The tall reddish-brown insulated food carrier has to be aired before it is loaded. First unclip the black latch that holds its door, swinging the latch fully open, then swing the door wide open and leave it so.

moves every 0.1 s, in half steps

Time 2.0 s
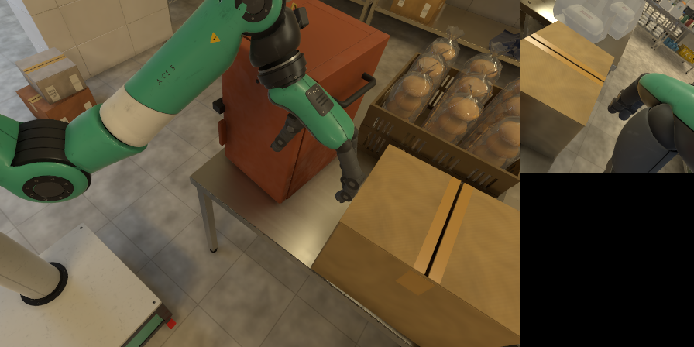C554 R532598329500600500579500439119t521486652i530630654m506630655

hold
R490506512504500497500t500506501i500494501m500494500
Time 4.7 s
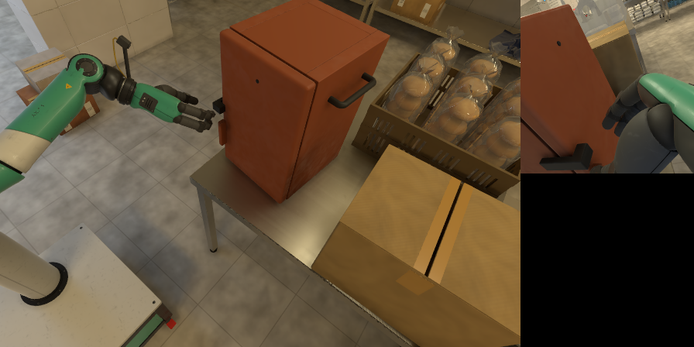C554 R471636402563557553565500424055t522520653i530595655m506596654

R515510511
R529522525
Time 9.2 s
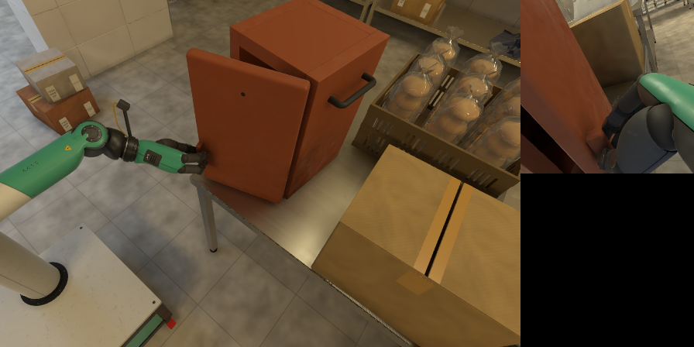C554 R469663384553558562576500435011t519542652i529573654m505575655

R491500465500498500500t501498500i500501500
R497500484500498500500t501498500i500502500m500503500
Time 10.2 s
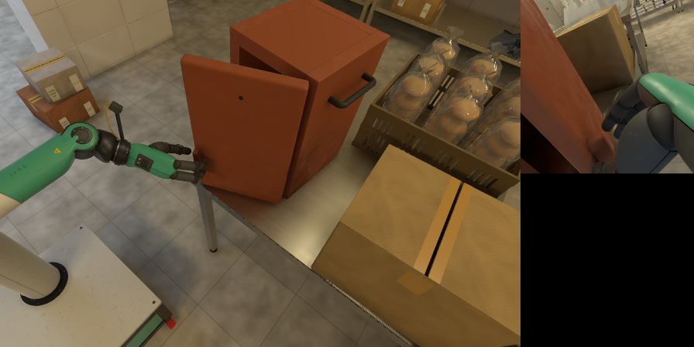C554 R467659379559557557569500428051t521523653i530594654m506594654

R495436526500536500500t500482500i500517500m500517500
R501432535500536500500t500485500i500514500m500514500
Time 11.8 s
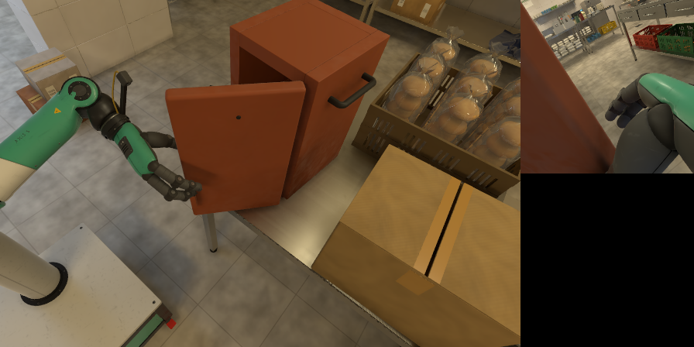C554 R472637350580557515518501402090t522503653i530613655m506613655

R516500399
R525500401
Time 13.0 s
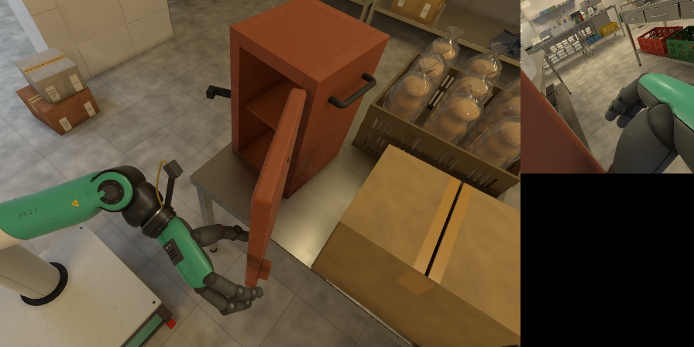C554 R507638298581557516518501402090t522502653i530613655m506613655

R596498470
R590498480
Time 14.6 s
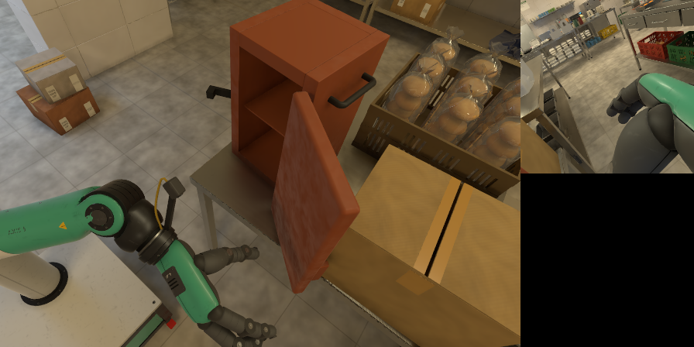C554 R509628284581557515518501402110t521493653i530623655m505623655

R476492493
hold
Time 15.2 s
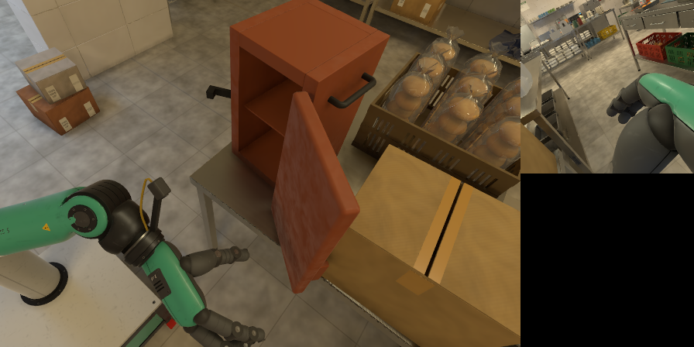C554 R506627283581557515518500402110t521493653i530623655m505623655

hold
hold
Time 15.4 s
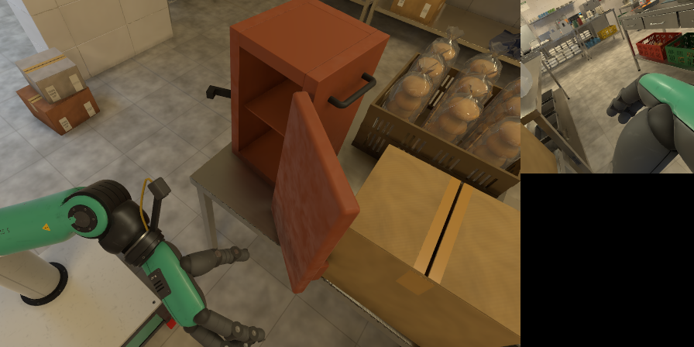C554 R506628283581557515518500402110t521493653i530623655m505623655

hold
hold
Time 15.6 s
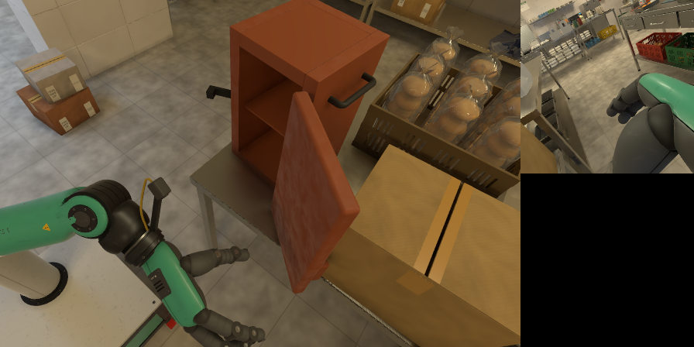C554 R506628283581557515518500402110t521493653i530623655m505623655

done
